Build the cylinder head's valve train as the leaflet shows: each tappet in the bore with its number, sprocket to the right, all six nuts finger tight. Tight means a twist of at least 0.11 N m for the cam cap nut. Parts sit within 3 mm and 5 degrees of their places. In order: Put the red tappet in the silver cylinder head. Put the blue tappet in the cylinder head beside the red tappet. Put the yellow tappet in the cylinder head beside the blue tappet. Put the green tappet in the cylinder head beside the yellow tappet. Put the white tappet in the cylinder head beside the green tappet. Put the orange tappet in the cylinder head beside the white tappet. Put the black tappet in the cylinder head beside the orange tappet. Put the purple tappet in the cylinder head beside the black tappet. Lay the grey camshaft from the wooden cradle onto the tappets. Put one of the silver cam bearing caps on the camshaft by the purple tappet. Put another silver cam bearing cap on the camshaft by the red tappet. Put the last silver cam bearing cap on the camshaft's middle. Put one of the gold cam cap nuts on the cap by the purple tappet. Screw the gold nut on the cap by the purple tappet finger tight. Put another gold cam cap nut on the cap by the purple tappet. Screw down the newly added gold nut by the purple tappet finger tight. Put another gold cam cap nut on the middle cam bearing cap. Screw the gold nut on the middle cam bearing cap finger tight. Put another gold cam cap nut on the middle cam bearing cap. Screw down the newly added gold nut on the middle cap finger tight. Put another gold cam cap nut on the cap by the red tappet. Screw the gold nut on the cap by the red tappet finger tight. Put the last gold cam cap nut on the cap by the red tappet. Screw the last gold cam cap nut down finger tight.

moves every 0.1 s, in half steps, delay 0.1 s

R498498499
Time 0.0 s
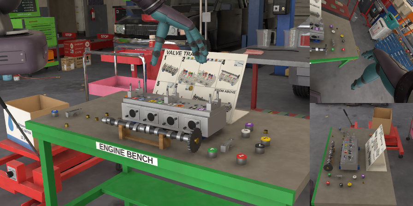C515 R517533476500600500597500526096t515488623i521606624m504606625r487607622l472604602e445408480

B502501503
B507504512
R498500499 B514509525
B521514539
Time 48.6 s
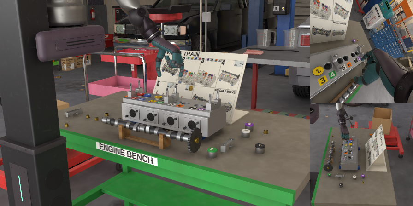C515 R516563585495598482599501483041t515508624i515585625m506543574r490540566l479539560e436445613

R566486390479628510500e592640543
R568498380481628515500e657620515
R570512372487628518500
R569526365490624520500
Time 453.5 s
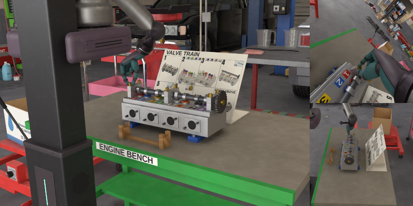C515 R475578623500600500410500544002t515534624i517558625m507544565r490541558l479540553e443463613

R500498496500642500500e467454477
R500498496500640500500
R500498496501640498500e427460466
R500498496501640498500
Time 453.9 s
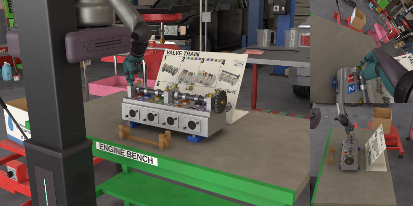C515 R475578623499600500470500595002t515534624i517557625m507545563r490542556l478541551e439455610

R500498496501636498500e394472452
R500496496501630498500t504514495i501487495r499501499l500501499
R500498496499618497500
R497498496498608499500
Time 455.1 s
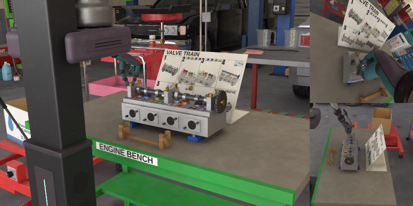C515 R475578622500600500591500541002t516534624i516558625m507545563r489543555l478542551e404454593

hold
hold
R502498496500526500500t503521493i504478491r500500501l501499501
R501498494500556500500t504529487i506470485e434554467
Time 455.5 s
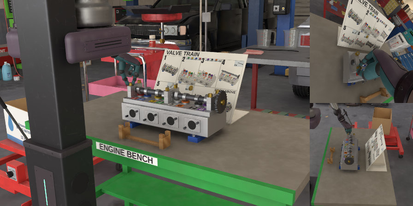C515 R475578622500600501591500541002t516535624i516558625m507545563r489543555l478542551e403455593

R498498495500578500500t504530487
R498498495500586500500t505531486i505470485
R497498496498584499500t506530486
R498498495497578501500i506470484r500501499l500501499
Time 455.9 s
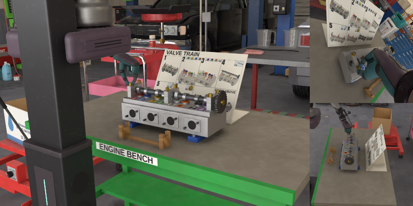C515 R475578622500600501600500506001t514535624i516558625m507545563r490543556l478541551e393464588

R498498495497570501500
R498498495499560502500
R498498495500550500500
R498498495500542500500
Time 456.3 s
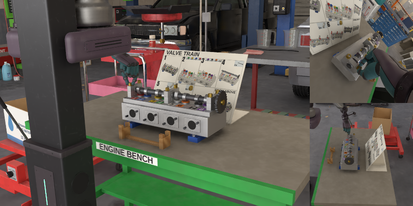C515 R475578622500600500594500465001t513536624i516558625m507545563r490543556l478542551e391473588

R498498495497536501500
R498498495497530501500
R498498495499524502500t510530486
R498498495499520502500
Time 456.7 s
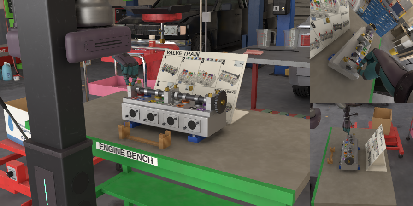C515 R475578622501600500583499445001t512536623i516558625m507545563r490543556l478542551e393476591

R498498495499516502500
R498498495499514502500
R498498495499514502500
R496498494500512500500t512530486
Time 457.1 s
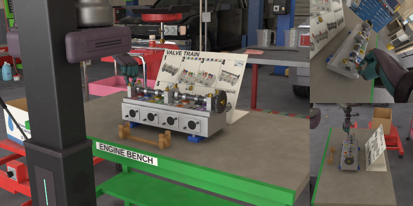C515 R475578622501600500577500437001t512536623i516558625m507545563r490543556l478542551e394477593

R496498494500510500500
R496498494500508500500
R498498495499508502500
R498498495499508502500
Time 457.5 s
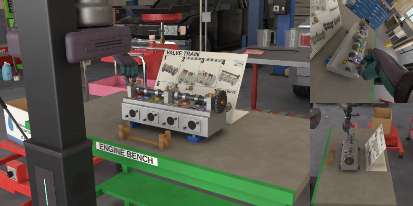C515 R475578622501600500574499432001t512535624i516558625m507545563r490543556l478542551e395477593

hold
R498498495499506502500t513531486i506470485e503504504
R498498495499506502500
R498498495499506502500
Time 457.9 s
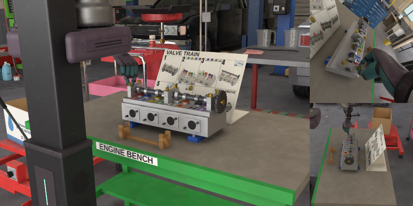C515 R475578622501600500571499430001t512535624i516558625m507545563r490543556l478542551e395477594

hold
Rt514531485
hold
hold
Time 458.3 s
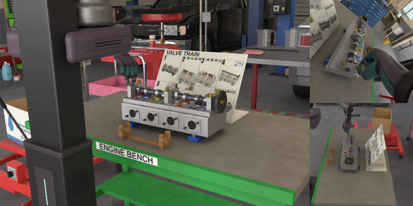C515 R475578622501600500569499428001t512535624i516558626m507545563r490543556l478542551e396478595

Rt507517494i502484494
R497496496t499500500i500499500
Rt500498500i500502500
Rt500496500i500503500
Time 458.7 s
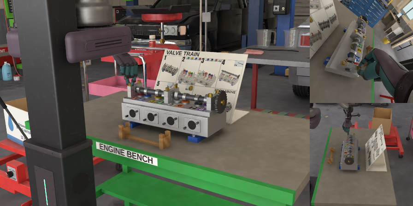C515 R475578622500600500569499428003t512534624i516560626m507545563r490543556l478542551e396478595

Rt501490500i500508499m500500502r500499502l500499501
Rt501492500i499508498m500499505r500496504l501497503
Rt502495500i499507499m500499504r500499505l501498506
Ri499502500m500499507r500499503l501499504
